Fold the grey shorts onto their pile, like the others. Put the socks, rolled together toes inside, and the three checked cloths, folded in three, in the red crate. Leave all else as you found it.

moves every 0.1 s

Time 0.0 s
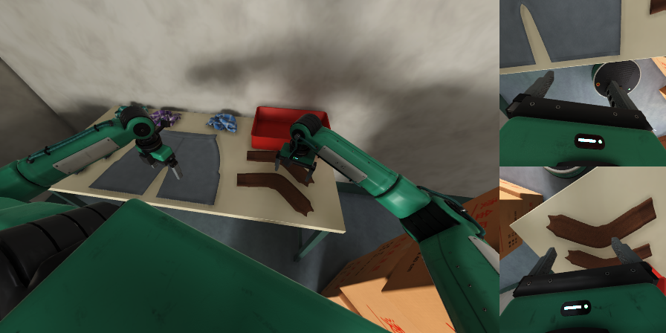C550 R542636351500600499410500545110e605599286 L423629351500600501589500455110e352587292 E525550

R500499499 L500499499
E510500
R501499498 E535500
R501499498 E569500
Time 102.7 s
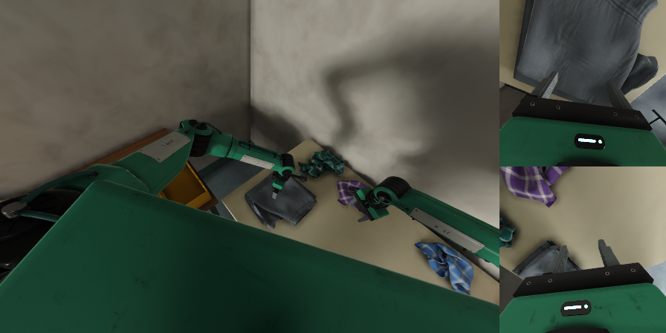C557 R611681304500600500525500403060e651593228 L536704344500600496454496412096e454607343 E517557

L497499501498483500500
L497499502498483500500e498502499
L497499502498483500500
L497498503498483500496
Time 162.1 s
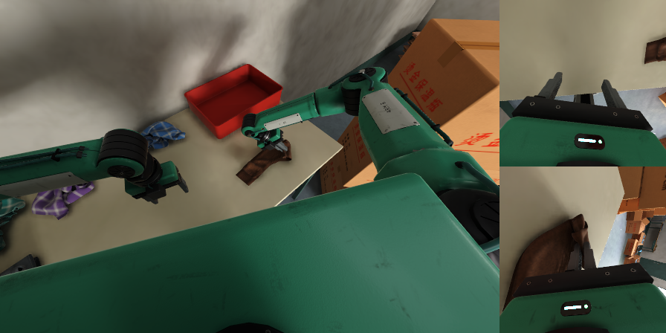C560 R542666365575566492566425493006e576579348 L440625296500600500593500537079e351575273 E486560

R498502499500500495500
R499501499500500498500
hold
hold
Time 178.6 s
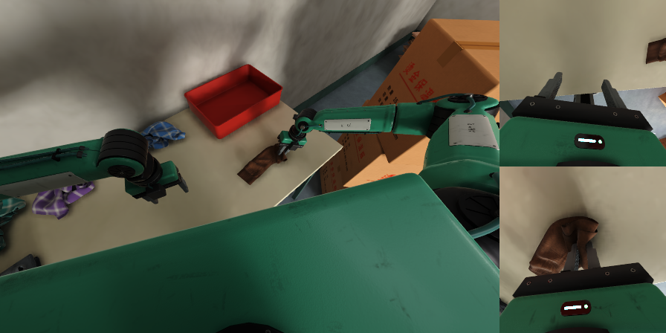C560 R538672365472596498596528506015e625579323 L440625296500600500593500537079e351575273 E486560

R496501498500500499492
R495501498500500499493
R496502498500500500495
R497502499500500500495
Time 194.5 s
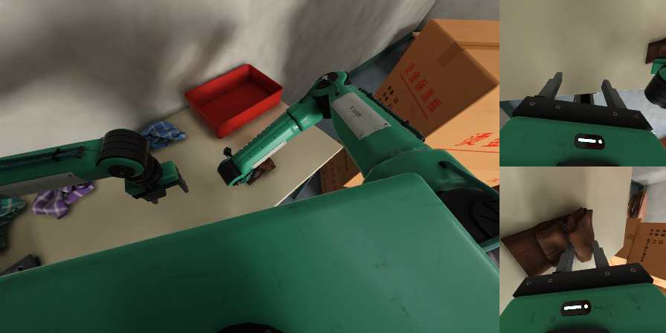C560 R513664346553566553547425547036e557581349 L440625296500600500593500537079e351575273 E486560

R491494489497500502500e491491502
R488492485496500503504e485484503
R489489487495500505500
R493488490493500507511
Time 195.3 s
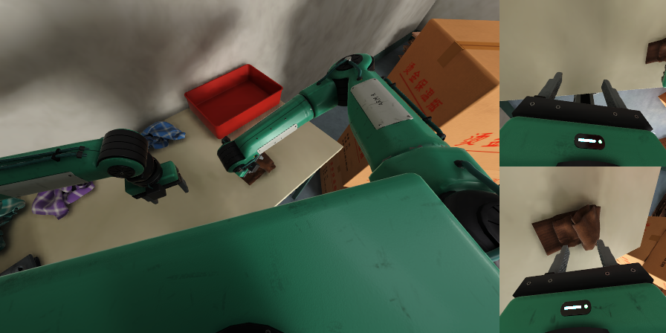C560 R508654341536586536561449561056e568571351 L440625296500600500593500537079e351575273 E486560

R507490505486500513500
R508495507486500513504
R511499510486500513500
R513501512487500513503
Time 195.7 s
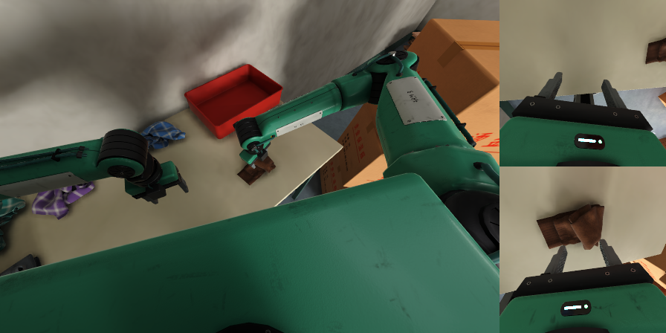C560 R511652344517597517568476569066e588568347 L440625296500600500593500537079e351575273 E486560

R514501513488500512500
R513500513489500510500
R510500510492500507500
R507500506496500504500
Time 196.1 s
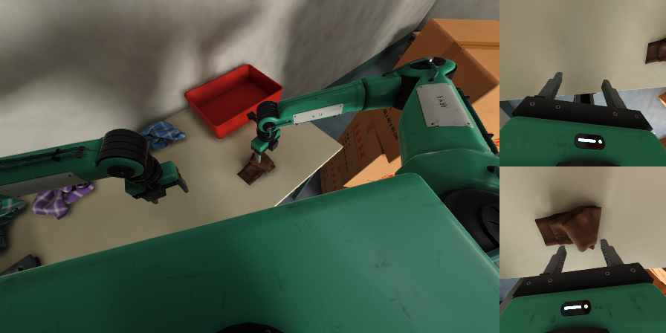C560 R516652350502600501570498571069e603569341 L440625296500600500593500537079e351575273 E486560

hold
hold
R500499499500500500500
hold
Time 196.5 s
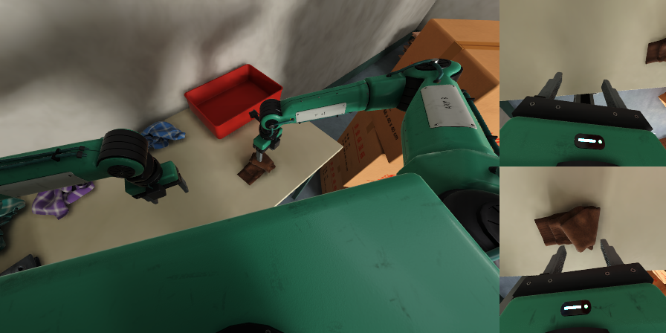C560 R517652350500600500570500571069e605569340 L440625296500600500593500537079e351575273 E486560

R501500499
R501502500499501501500
R502505502497502503500
R505509505495503505500
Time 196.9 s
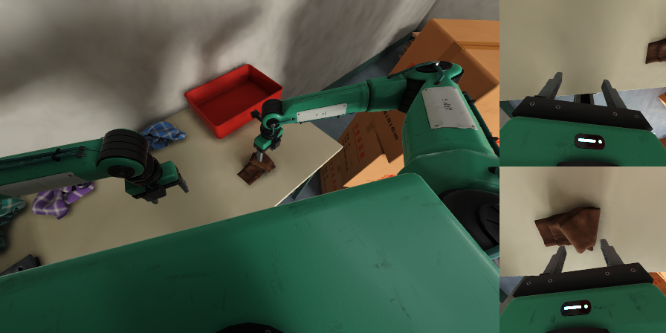C560 R518654351497600497571504570069e606570339 L440625296500600500593500537079e351575273 E486560

R507513507493504507500
R505517506491504509500e511511492
R503519504492504509500e509511493
R501521501494503506500e503512496
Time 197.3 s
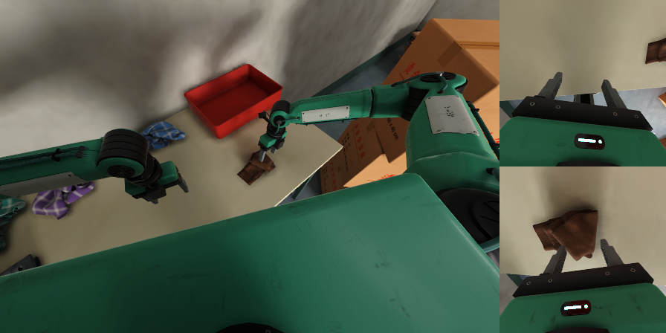C560 R520662354484598486574521564069e610574336 L440625296500600500593500537079e351575273 E486560

R501522499497501503500
R500522498499500502500
R500520499
R500514499500500501500
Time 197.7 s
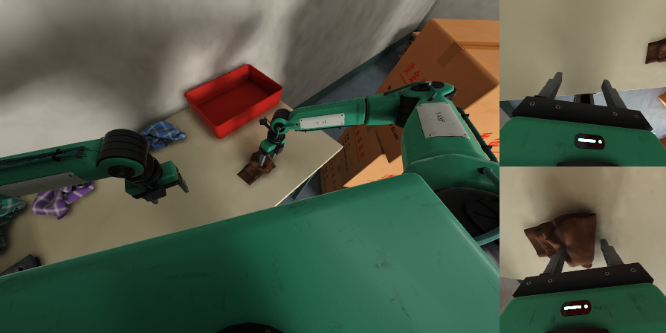C560 R520671354482597484574524563069e610579335 L440625296500600500593500537079e351575273 E486560

R500508499
R500503499
hold
hold
hold
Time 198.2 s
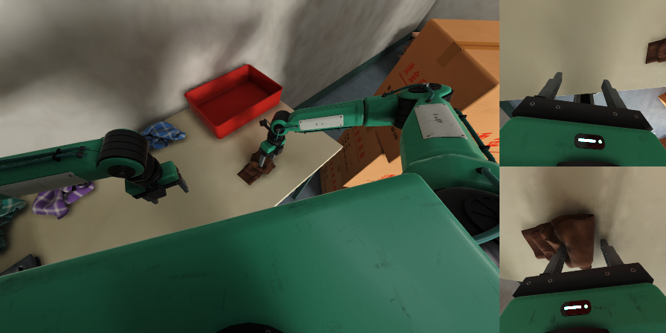C560 R520672354482597484574524563068e609580335 L440626296500600500593500537079e351575273 E486560

R498501498499500501490
R497501496499500501478
R496501495
R497499496500500500490
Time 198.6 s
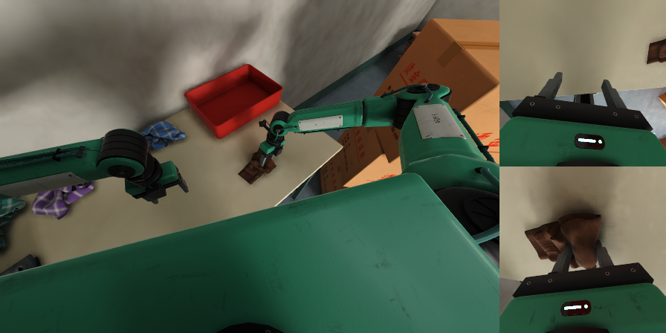C560 R519673353481597483573525563047e609581335 L440625296500600500593500537079e351575273 E486560

R497499496500500501490
R497500496500500501490
R497500495499500500490
R497500495499500500490
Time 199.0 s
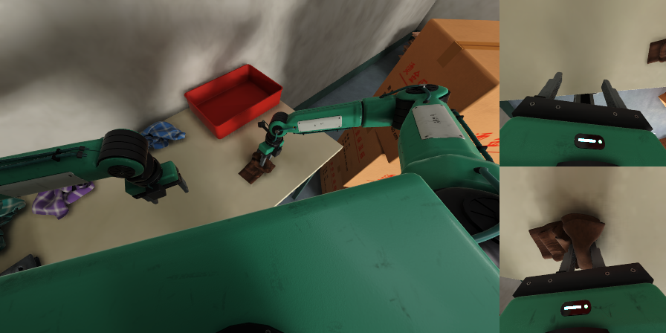C560 R517672352480596483573526563027e608581335 L440625296500600500593500537079e351575273 E486560

R496500496500500500490
R497501496500500500490
R497501495500500501491
R497501495499500501493
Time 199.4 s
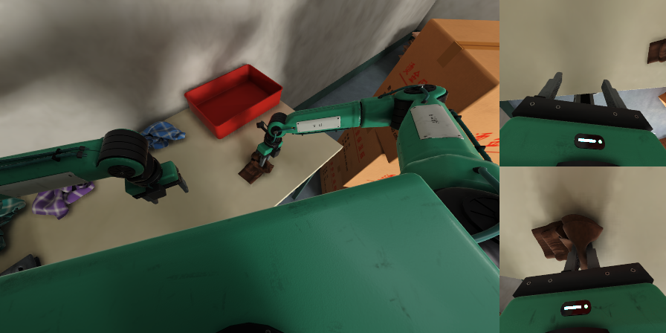C560 R515672350479596483573527563015e608582335 L440625296500600500593500537079e351575273 E486560

R498501496499500500493
R499501498500500500493
R500501498500500500493
R501501498500500500493
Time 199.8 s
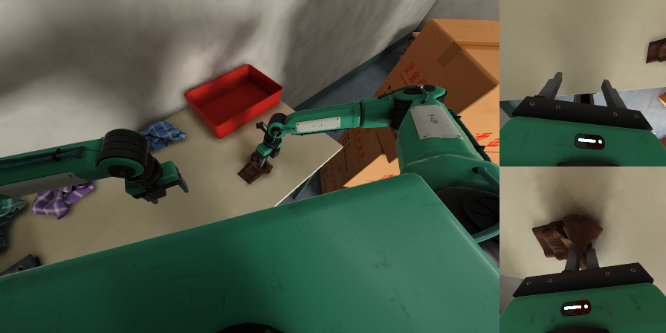C560 R515672350479596482573528563013e608582336 L440625296500600500593500537079e351575273 E486560

hold
hold
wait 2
R500500498501500498500
R499498498502500497500
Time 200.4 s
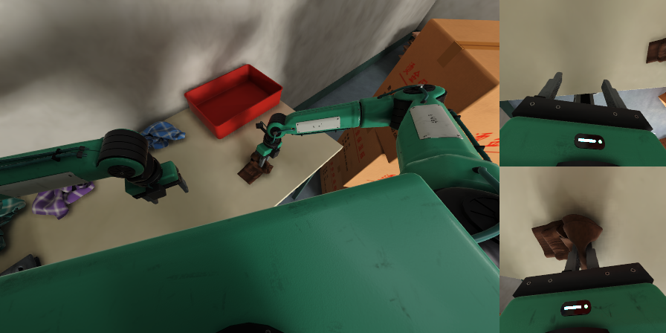C560 R515672350480597483573526563013e607582336 L440625296500600500593500537079e351575273 E486560

R498496497505500495500
R498493496507500492500
R497490496509500490500e482489512
R496490496510500488500
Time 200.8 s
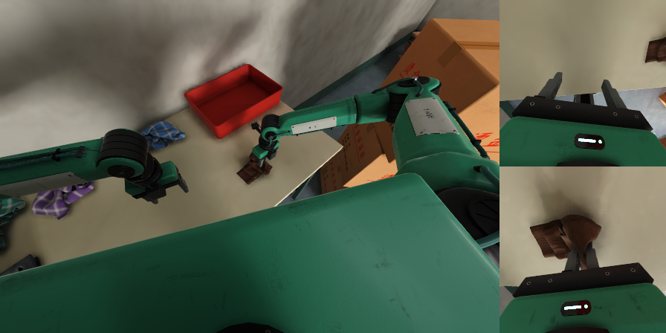C560 R514669348492600494575510565013e603578339 L440625296500600500593500537079e351575273 E486560

R495490496511500488500
R495491495511500488500
R496492495511499488500
R496492495511499488500
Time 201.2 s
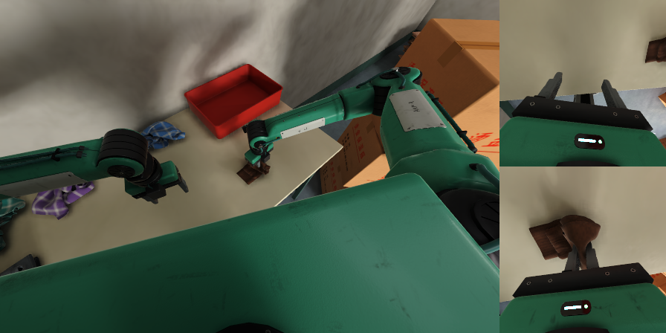C560 R512665347511599509574486565013e593576344 L440625296500600500593500537079e351575273 E486560

R495492495511500489500
R495493494511500489500
R495494494511499488500
R494495494511499488500
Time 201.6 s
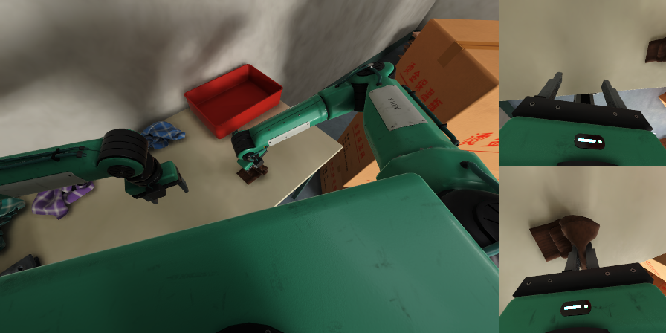C560 R509663345527593525569463562013e579575348 L440625296500600500593500537079e351575273 E486560

R494496493511499488500e460500506
R494497493511499488500e459502504
R494499493511499489500e460503502
R495501492511499489500e460508499
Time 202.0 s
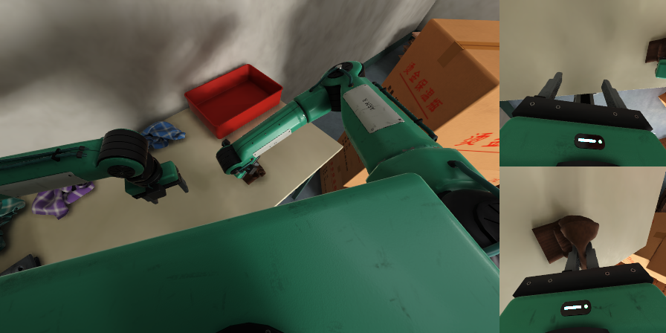C560 R506662342542582539561443555013e563576350 L440625296500600500593500537079e351575273 E486560

R494501492511499488500
R494502491511499488500
R494502492510499490500e460503495
R495502493509499491500e461496495
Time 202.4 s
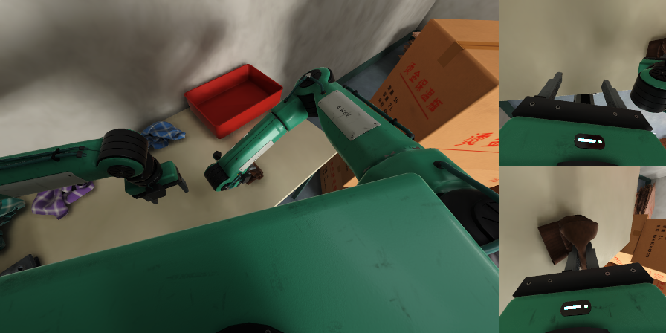C560 R504663339554567551549426546013e546579349 L440625296500600500593500537079e351575273 E486560

R496501495506500494500e471497495
R498501496504500496500
hold
hold
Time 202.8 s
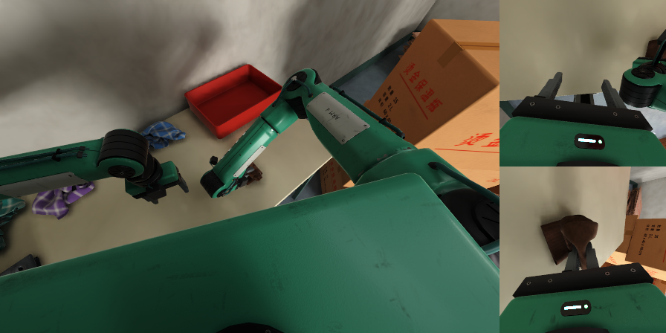C560 R502664338557562554545422543013e537579347 L440626296500600500593500537079e351575273 E486560

hold
hold
hold
hold
R501499498499500501510
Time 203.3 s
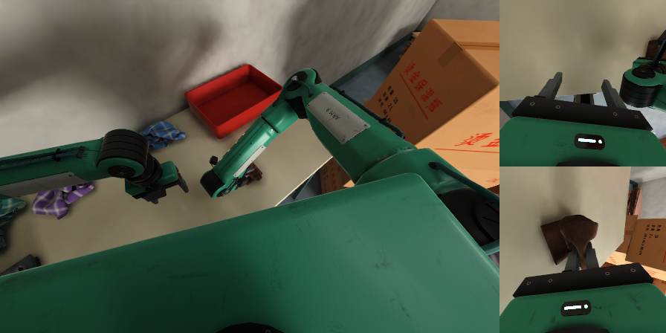C560 R502664338557562554545422543016e537579348 L440626296500600500593500537079e351575273 E486560

R500498497498500502525
R499498497498500502500
R498499497498500502500
R499499498
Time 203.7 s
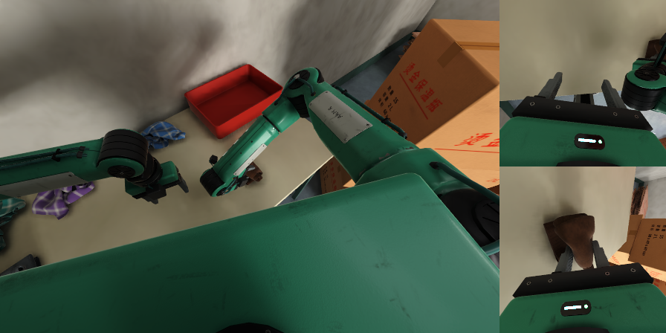C560 R501664337555566552547425546038e539579348 L440626296500600500593500537079e351575273 E486560

hold
hold
R499498497500500501500
R495497494499500502500
R490494489498500503500e489492499
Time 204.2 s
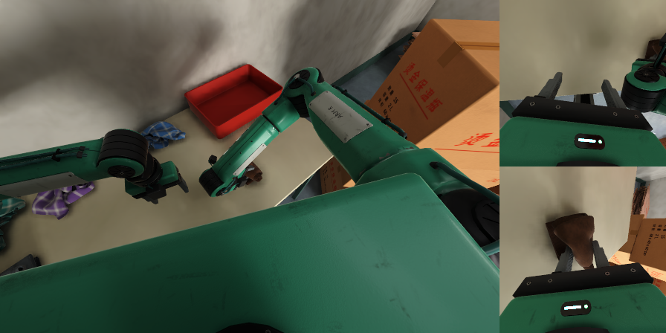C560 R500663336554567551548426546038e538579348 L440626296500600500593500537079e351575273 E486560

R488492486496500504504e486483500
R489489487494500505500e494485501
R492488490493500507511
R498485496490500510500
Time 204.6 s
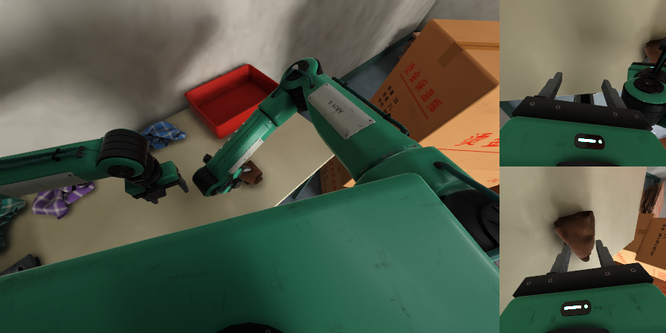C560 R495659331548574546554433552052e537572349 L440625296500600500593500537079e352575273 E486560

R502483500488500512509
R504483503487500513500
R506485504486500514507
R507490505486500514500
